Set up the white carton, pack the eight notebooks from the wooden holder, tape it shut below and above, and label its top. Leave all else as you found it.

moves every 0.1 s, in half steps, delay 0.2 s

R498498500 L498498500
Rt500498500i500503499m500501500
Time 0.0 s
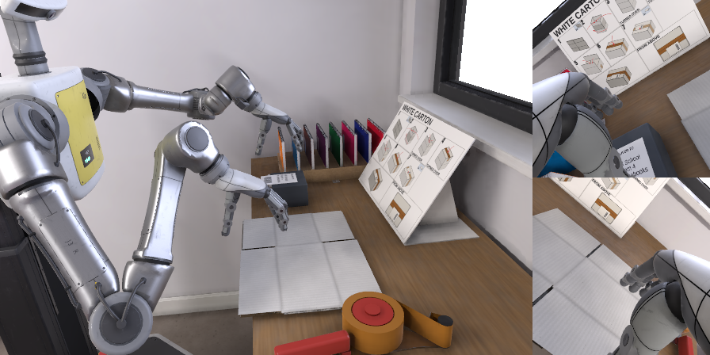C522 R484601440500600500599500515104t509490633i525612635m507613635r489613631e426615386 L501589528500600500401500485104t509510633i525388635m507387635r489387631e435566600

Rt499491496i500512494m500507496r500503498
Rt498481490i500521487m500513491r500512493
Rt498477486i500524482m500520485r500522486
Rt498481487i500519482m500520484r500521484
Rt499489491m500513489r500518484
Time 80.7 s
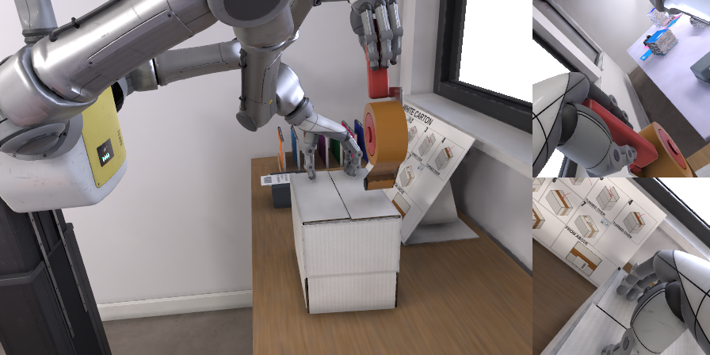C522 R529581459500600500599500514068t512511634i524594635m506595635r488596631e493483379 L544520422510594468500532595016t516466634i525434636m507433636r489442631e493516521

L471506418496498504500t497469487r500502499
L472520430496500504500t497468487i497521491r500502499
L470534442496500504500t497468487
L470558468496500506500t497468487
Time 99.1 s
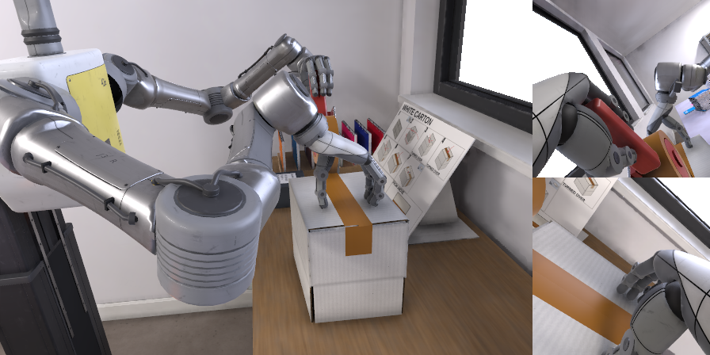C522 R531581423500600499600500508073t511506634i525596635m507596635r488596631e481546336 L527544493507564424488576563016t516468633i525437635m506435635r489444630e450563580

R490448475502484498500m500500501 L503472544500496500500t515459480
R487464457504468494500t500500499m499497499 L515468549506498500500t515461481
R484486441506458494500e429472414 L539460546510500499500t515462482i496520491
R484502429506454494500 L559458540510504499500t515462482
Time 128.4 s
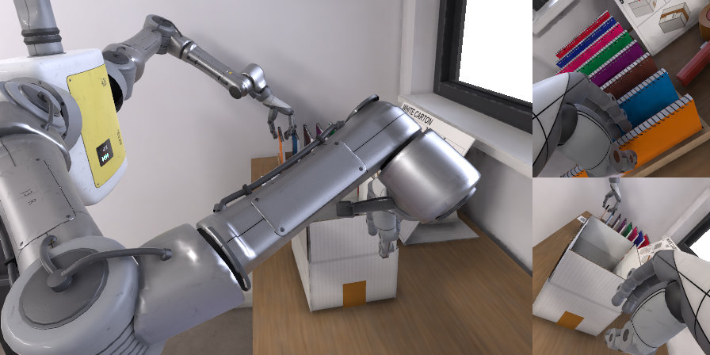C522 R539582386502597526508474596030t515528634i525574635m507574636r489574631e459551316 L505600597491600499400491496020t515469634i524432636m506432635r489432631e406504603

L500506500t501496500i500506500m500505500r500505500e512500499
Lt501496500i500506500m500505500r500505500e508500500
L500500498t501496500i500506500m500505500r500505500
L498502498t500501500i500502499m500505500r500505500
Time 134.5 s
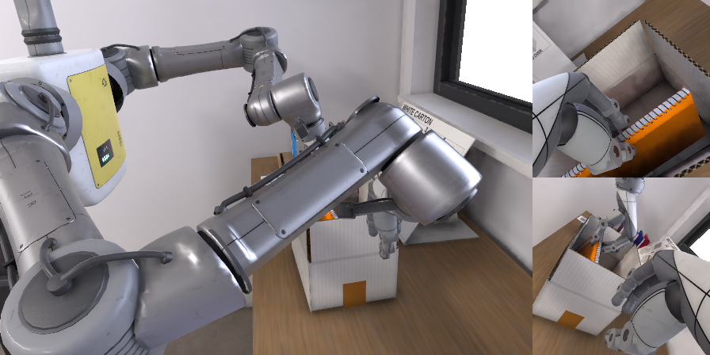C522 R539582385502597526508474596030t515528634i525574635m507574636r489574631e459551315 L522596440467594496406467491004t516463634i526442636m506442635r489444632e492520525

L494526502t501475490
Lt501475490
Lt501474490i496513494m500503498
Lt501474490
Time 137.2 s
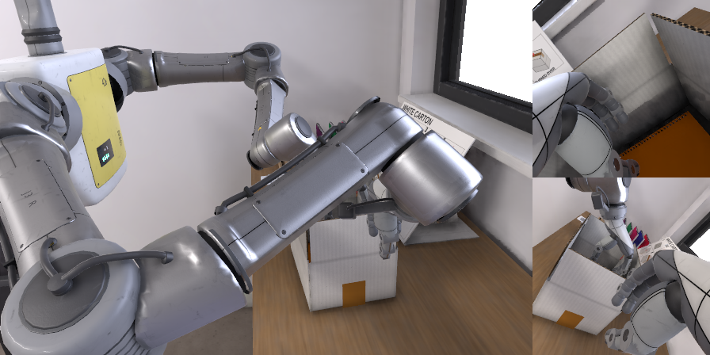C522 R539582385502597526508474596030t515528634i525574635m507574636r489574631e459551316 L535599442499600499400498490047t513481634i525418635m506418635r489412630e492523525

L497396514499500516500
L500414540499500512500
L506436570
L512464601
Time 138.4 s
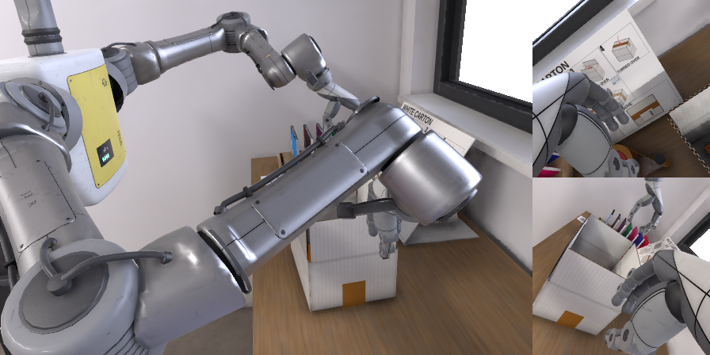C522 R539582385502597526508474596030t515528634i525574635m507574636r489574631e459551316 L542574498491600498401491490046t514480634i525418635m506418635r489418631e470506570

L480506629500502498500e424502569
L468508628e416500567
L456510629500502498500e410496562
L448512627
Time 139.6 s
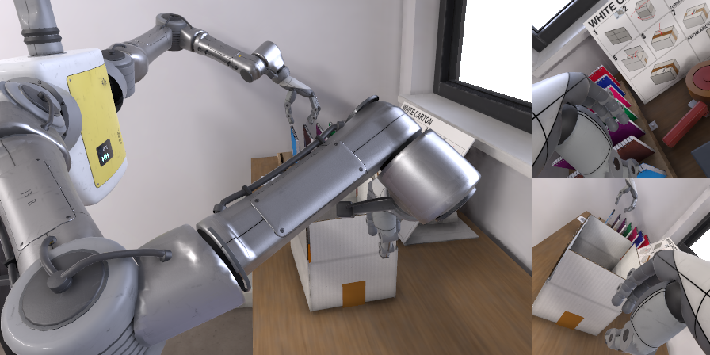C522 R538582385502597526508474596030t515528634i525574635m507574636r489574631e459551316 L520581577495600499400494496046t514480634i525418635m506418635r489418631e415502601

L488518601502500500500
L496510560
hold
hold
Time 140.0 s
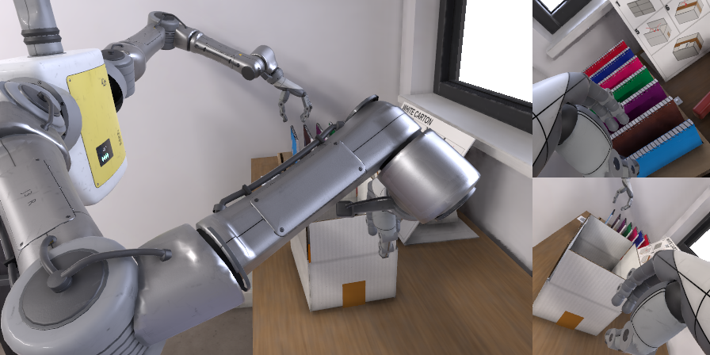C522 R539582386502597526508474596030t515528634i525574635m507574636r489574631e459551316 L517584597495600499400494496046t514480634i525418635m506418635r489418631e411501601

hold
hold
hold
hold
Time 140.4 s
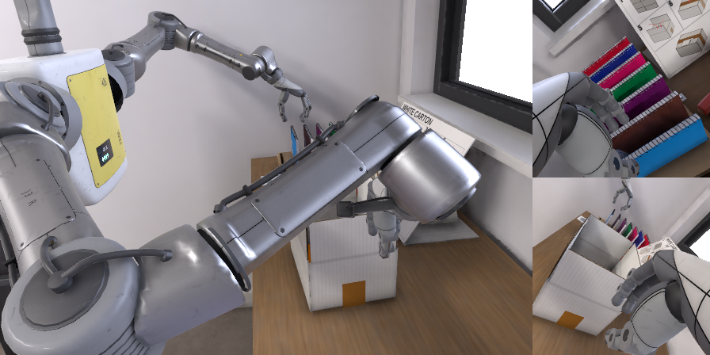C522 R539582386502597526508474596030t515528634i525574635m507574636r489574631e459551316 L517584597494600500400494496046t514480634i525418635m506418635r489418631e411501601

L500498496
hold
hold
hold
L496516498t500498500i500503500m500503500r500503500
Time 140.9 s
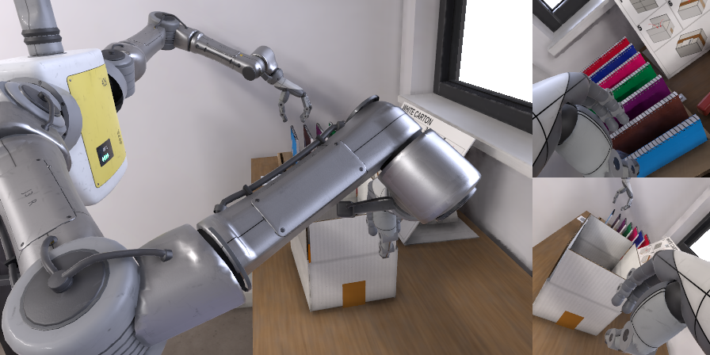C522 R539582386502597526508474596030t515528634i525574635m507574636r489574631e459551316 L517584597494600500400494496046t514480634i525418635m506418635r489418631e411501601

L496534498t501496500i500504500m500505500r500505500
L498544498i500504500
L498544498t500497500i500504500m501505500r500505500
L498540500t500497500i500504500m501505500r500505500
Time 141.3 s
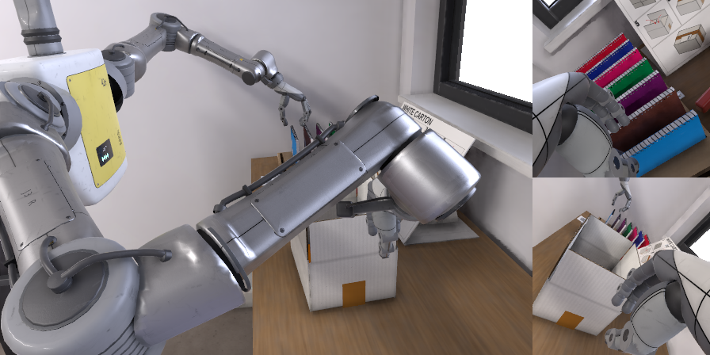C522 R539582385502597526508474596030t515528634i525574635m507574636r489574631e459551316 L517590597494600500400494496039t514477634i525422635m506422635r489422631e413503601

L498532500i500504500m500505500r500505500
L500524498t500497500i500504500m500505500r499505500
L500518498t500497500i500504500m500505500r499505500
L500514498t500497500i500504500m500505500r500505500
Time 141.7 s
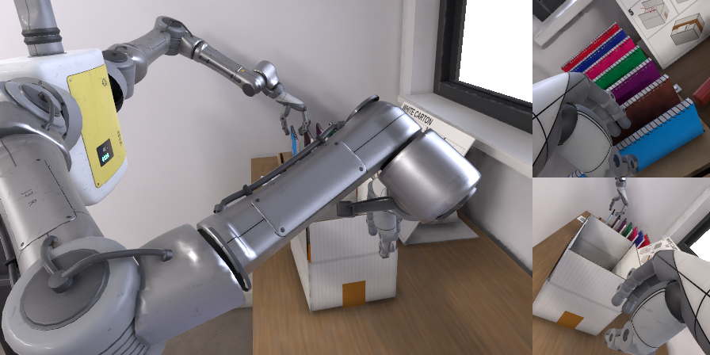C522 R539582386502597526508474596030t515528634i525574635m507574636r489574631e459551316 L517598597494600500400494496030t514474634i525427635m507429635r489428631e415506602

L500510498t500497500i500504500m500505500r500505500
L500506500t501497500i500504500m500505500r500505500
L500504500t501496500i500504500m500505500r500505500
L500504498i500505500m500505500r500505500
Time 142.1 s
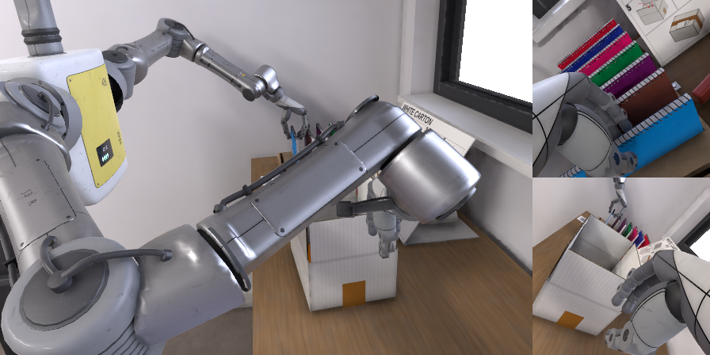C522 R539582386502597526508474596030t515528634i525574635m507574636r489574631e459551316 L517601597494600500400494496021t515471634i525432635m507436635r488435631e416508602

L498502498t501496500i500505500m500505500r500505500
L498500500t501496500i500505500m500505500r500505500
L498500500i500505500m500505500r500505500
L498502498t501496501i500505500m500501500
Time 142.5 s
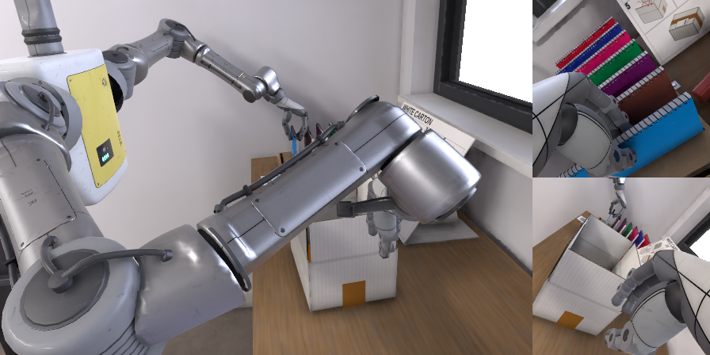C522 R539582386502597526508474596030t515528634i525574635m507574636r489574631e459551316 L517602597494600500400494496010t516466634i525438635m507442635r488441631e416508602

Lt500501500i500505500
Lt500495499i499502499m500502499
L498500500t501485495i498506497m499506498r500502499
Lt503475491i498510495m499508497r500503499
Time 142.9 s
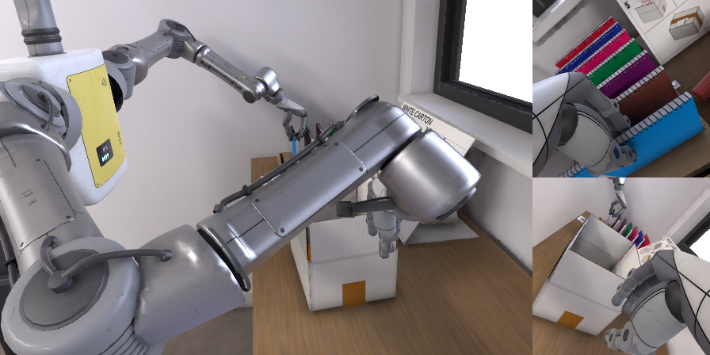C522 R539582385502597526508474596030t515528634i525574635m507574636r489574631e459551316 L518602597494600500400494496007t516467634i525443636m507443635r488444632e417508602

Lt503475490i498511495m499508496r500504498
L498496498t502475491i498512495m500509496
L498484498t502475491
L498466498t502475491
L498440498t502475490i498511495
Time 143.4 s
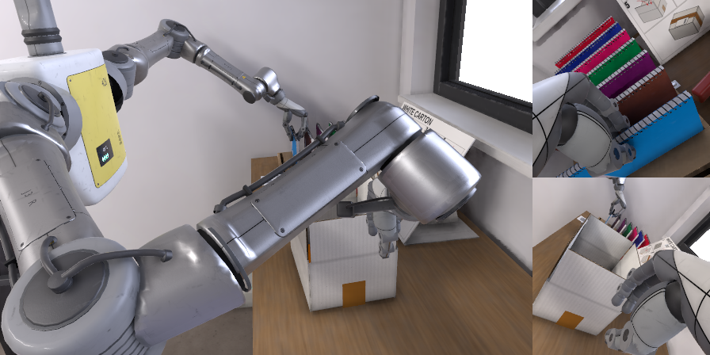C522 R539582386502597526508474596030t515528634i525574635m507574636r489574631e459551316 L518601597494600500400494496004t516464634i524444635m507444636r488444631e416508602

L498418494t502475490
L499408480t502475490
L502410462t502475490
L506414437t502476491
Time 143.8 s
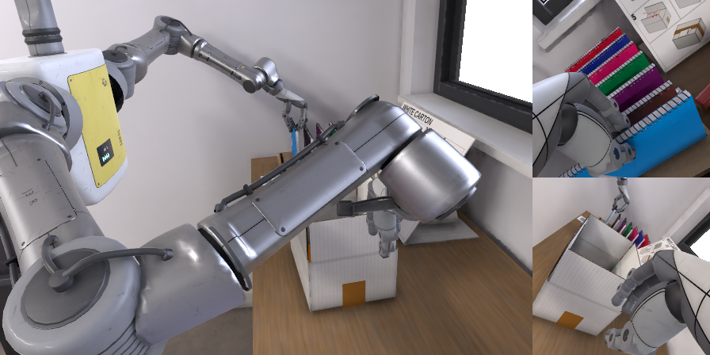C522 R539582386502597526508474596030t515528634i525574635m507574636r489574631e459551316 L518589596495600500400495496004t516464634i525443635m507444636r488444631e412503601

L511418417t502476491m499510495
L514422407t502476491
L516428403t502476491e533482490
L520436397t502476491
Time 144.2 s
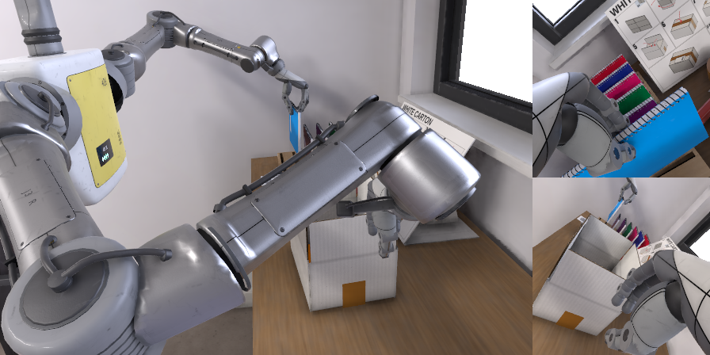C522 R539582386502597526508474596030t515528634i525574635m507574636r489574631e459551316 L519572583495600500400495496004t516464634i525443635m508444636r488444631e412499601

L525444390500498498500t501476491m498510495
L533458384t501476491
L539466379500498498500t501476491
L540472375500496498500t501476491e594494466
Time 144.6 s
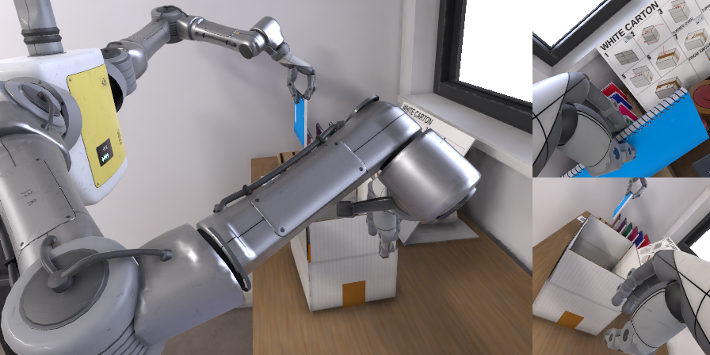C522 R539582385502597526508474596030t515528634i525574635m507574636r489574631e459551316 L524559561496600500400496495004t516464634i525443635m507444636r488444631e423497598

L540472375500496496500t501476491e598492458
L540474375500498496500t501476491e599492450
L538474375500498496500t501476491e599492442
L532476376500498496500t501476491e594492436
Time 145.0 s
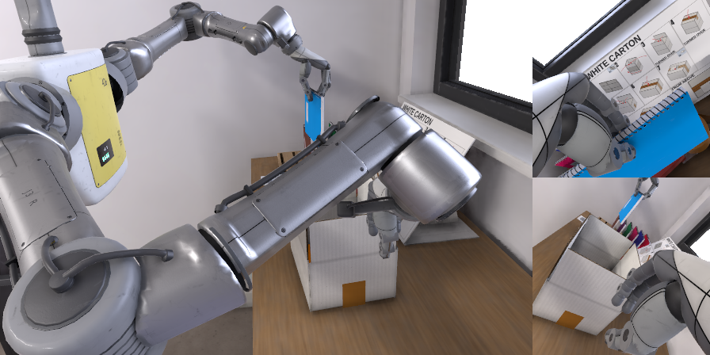C522 R539582385502597526508474596030t515528634i525574635m507574636r489574631e459551316 L533554535497600500400497493004t516464634i525443635m506444636r488444631e442495589

L524478374500498496500t501476491e590492430
L514482373500498496500t501476491e584492427
L502486374500498494500t501476491e577494423
L492488374500500492500t501476491e569494424
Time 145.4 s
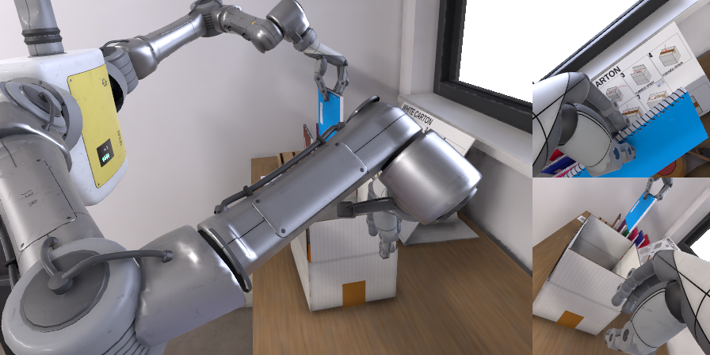C522 R539582385502597526508474596030t515528634i525574635m507574636r489574631e459551316 L540550508499600500400499491004t516464634i525443635m506444636r488444631e461493575

L482490375500500492500t501476491e565494418
L472492373500500492500t501476491e561494414
L464496372500500492500t500476491e556494406
L462496372500500492500t500476491e554494398
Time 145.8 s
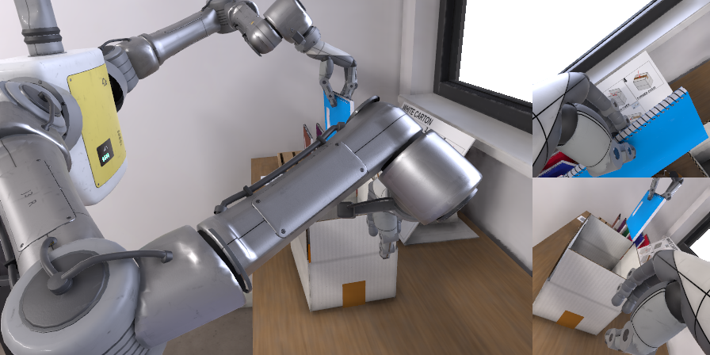C522 R539582385502597526508474596030t515528634i525574635m507574636r489574631e459551316 L539548481504600500401504490004t516464634i525443635m506444636r488444631e474491558

L462496374502502494500t500476491m499510494e549496391
L462494374502502494500t500476491e543494385
L463496384500500494500t500476491e533494390
L475496427t500476491m500510495e518496429
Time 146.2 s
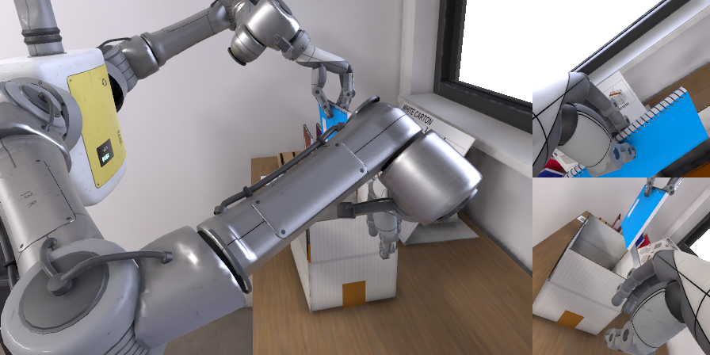C522 R539582385502597526508474596030t515528634i525574635m507574636r489574631e459551316 L532548454509600501401509490004t516464634i525443635m506444636r488445631e484489536

L488498475t500476491
Lt500476491
L498496508t500476491
Lt500476491
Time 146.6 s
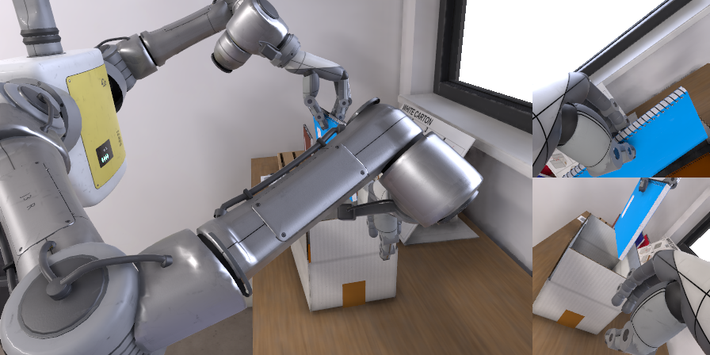C522 R539582385502597526508474596030t515528634i525574635m507574636r489574631e459551316 L528547440512599501401512490004t516464634i525443635m506444636r488445631e486488527

Lt500476491
Lt500476491
L496496504500500498500t499476491
Lt499476491
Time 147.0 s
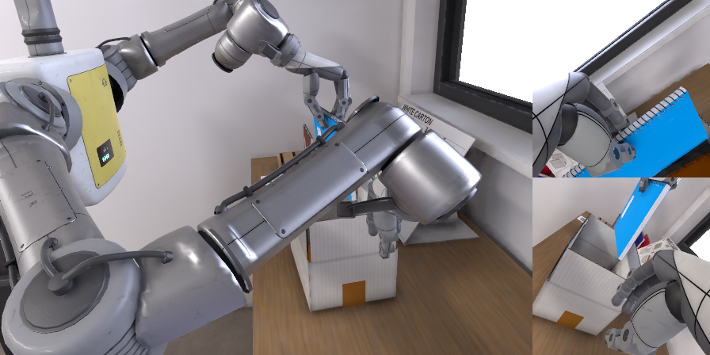C522 R539582385502597526508474596030t515528634i525574635m507574636r489574631e459551316 L528547441511599501401511490004t516464634i525443635m506444636r488445631e486488527

Lt499476491
Lt499476491r501502499
Lt499476491
L496518500500500506500t499476491i498511495
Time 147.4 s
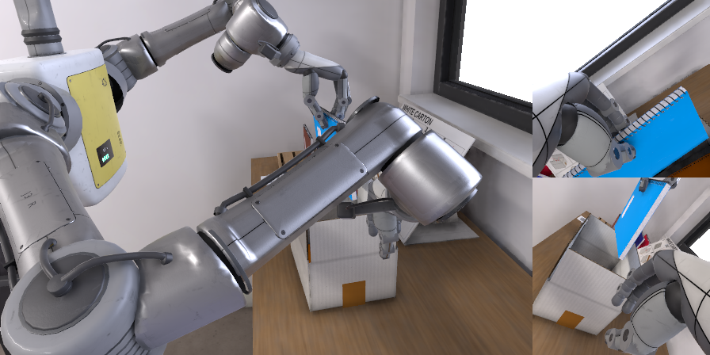C522 R539582385502597526508474596030t515528634i525574635m507574636r489574631e459551316 L528547441512599501401512490004t516464634i525443635m506444636r488445631e486488527

L492556500499500518500t499476491
L490584503498500526500t499476491
L490592503496500528500t499476491m499511494
L490592501496500528500t499476491e516558495
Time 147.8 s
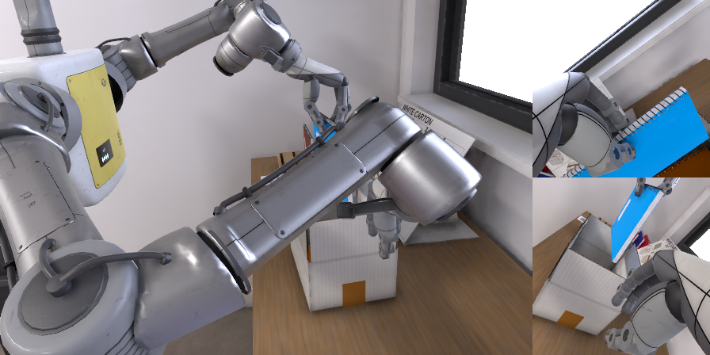C522 R538582385502597526508474596030t515528634i525574635m507574636r489574631e459551316 L527555441504600500401504490004t516464634i525443635m506444636r489444631e488495527

L488590501496500528500t499476491e513554491
L486584501497500524500t499476491e512554493
L488576501497500520500t499476491e510554493
L490572501497500518500t499476491e508552496
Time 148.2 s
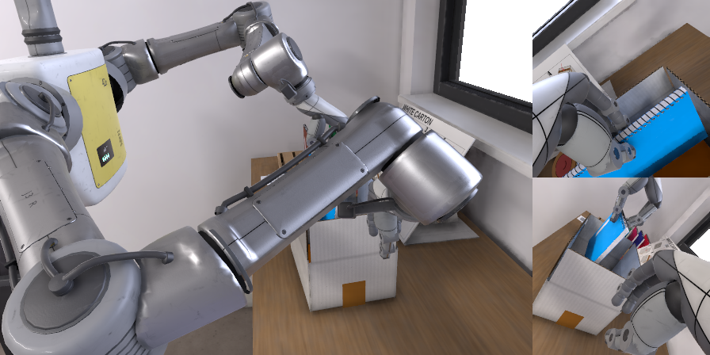C522 R539582385502597526508474596030t515528634i525574635m507574636r489574631e459551316 L524575440483598498402483490004t516464634i525443635m505444636r489444631e491506526

L490574501497500518500t499476491e507554492
L488572501497500518500t498476491e505550492
L488572503497500518500t498476491e504548494
L490556501499500514500t498476491
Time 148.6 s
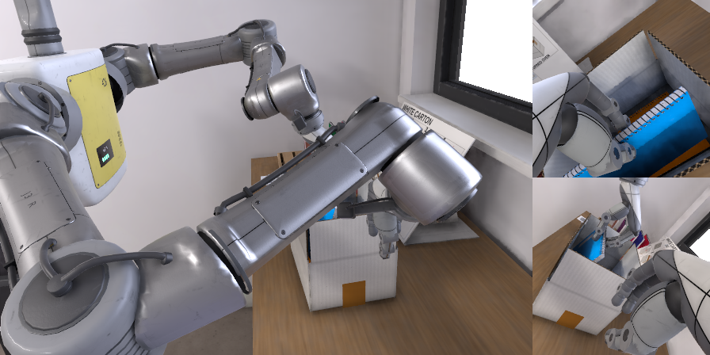C522 R539582385502597526508474596030t515528634i525574635m507574636r489574631e459551316 L522591440469595497405469490004t516464634i525443635m505444636r489444631e492517525

L494526502t498475491
Lt498475490
Lt498475490i498510496r500501500
Lt498475490
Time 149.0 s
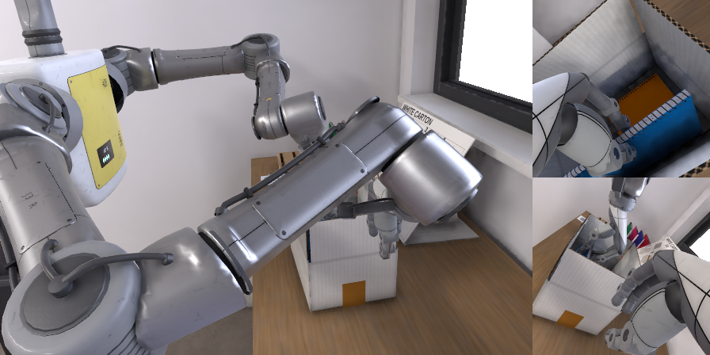C522 R539582385502597526508474596030t515528634i525574635m507574636r489574631e459551316 L520601440461592496408461491004t516464634i525444635m505444635r489445631e493522525

Lt498475490
L500500502t498481493i498507497m501508495
L510506503500500494500t499493498i499502499m500503499r500501500
L522512505501500486500t500501500i500499500m499500500r500499500
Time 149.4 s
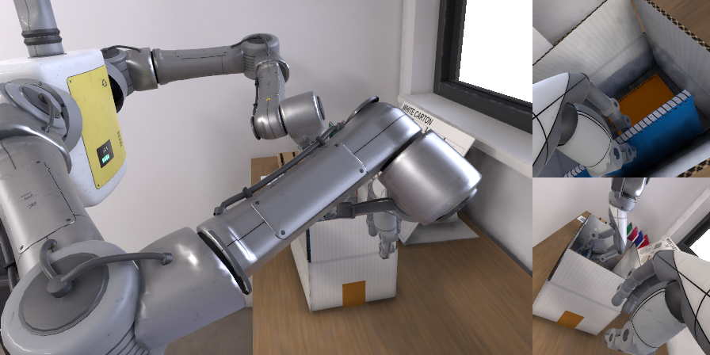C522 R539582385502597526508474596030t515528634i525574635m507574636r489574631e459551316 L520601440462592496408461491004t516464634i526444635m505444635r489444631e493522525

L528516504501498480500m499499500
L528520504501498478500i500499500r500499500
L526522504503500476500t500500499i500499500m500499500r500499500
L524522505502500474500t500502500i500497500m500497500r500497500
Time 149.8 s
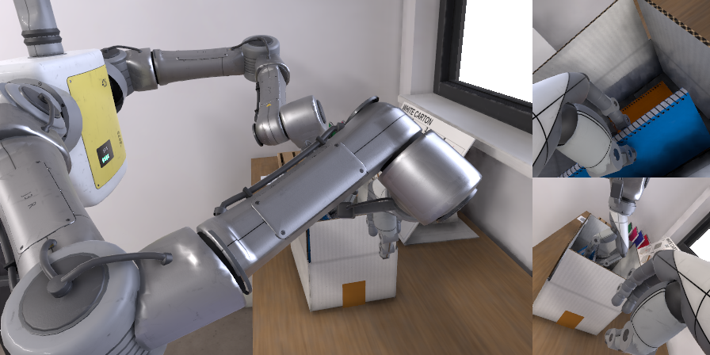C522 R539582385502597526508474596030t515528634i525574635m507574636r489574631e459551316 L526604441471596497405471490008t516467634i526442635m505443636r489443631e493524524

L520522505502500472500t499506500i500491500m500491500r500493500
L516520505502500470500t499509500i500485499m500485499r500487499
L512518503502500468500t498511500i499482499m501485500r500484499
L508506502502500470500t499509500i499484500m501488500r500486499e500518492
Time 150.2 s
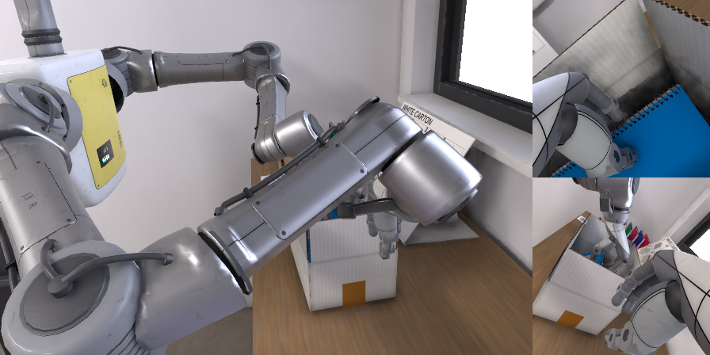C522 R539582385502597526508474596030t515528634i525574635m507574636r489574631e459551316 L532609441489599499401489490019t515471634i526435635m505436636r489437632e493529523

L502462502501500488500t499508500i499491501m501490500r500488499e502478498
Re506504506 L498416502500500506500t499503500i500497501r499489499e502438506
Re506502506 L494390502499500516500r499495500e499422510
L492386502497500518500t500498500i500501500r500501501e497422508
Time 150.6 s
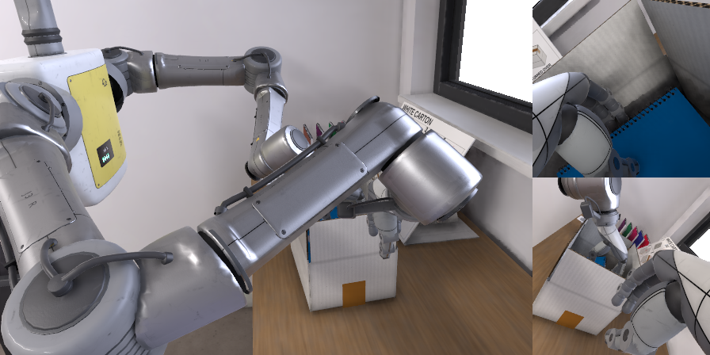C522 R539582385502597526508474596030t515528634i525574635m507574636r489574631e459551316 L535606442503600500401503490047t513482634i525417635m506420635r489418630e493525524

L495394508497500518500i500501500e493428514
L499404520499500518500r500503501e489434521
L503422546
L507444574500500506500
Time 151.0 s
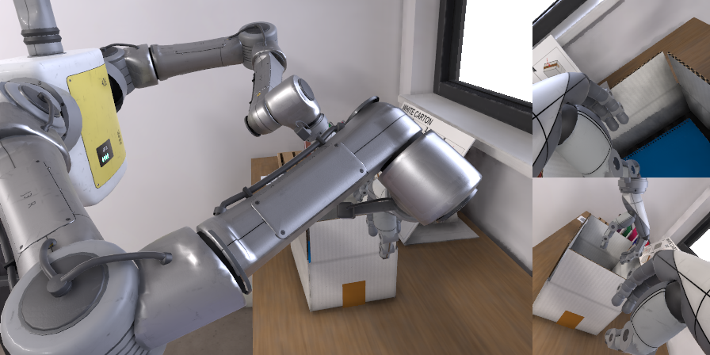C522 R539582385502597526508474596030t515528634i525574635m507574636r489574631e459551316 L533584442491600498401491490046t513481634i525418635m506418635r489417631e491510528

L512470603500500502500
L518486623500500498500e464494596
L520496631e456496601
L520496633500500496500e452496593
